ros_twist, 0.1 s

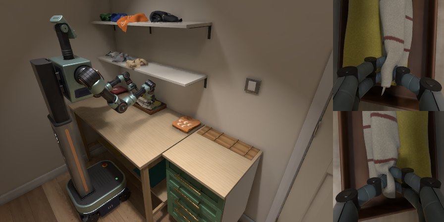R 621 -98 78, 26 36 -90, 96 1 28, 0, tips 0 -7 144, 12 9 146, -12 8 146. L 618 109 77, 25 -35 -90, -96 -1 -27, 0, tips 0 6 144, 12 -7 146, -12 -7 145. Base. Camera -312 -1325 816, 59 65 -48, 73 -69 -3

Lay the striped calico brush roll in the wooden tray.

right_twist: {linear: {x: -0.029, y: -0.007, z: -0.010}, angular: {x: -0.05, y: 0.20, z: -0.07}}
right_gripper: {position: 0.000}
right_thumb: {thumb_x: 0.000, thumb_y: 0.000, thumb_z: 0.000}
right_index: {index_x: 0.000, index_y: 0.000, index_z: 0.000}
right_middle: {middle_x: 0.000, middle_y: 0.000, middle_z: 0.000}
left_twist: {linear: {x: -0.029, y: -0.003, z: -0.019}, angular: {x: -0.04, y: 0.23, z: -0.03}}
left_gripper: {position: 0.000}
left_thumb: {thumb_x: 0.000, thumb_y: 0.000, thumb_z: 0.000}
left_index: {index_x: 0.000, index_y: 0.000, index_z: 0.000}
left_middle: {middle_x: 0.000, middle_y: 0.000, middle_z: 0.000}
cmd_vel: {linear: {x: 0.000, y: 0.000}, angular: {z: 0.00}}
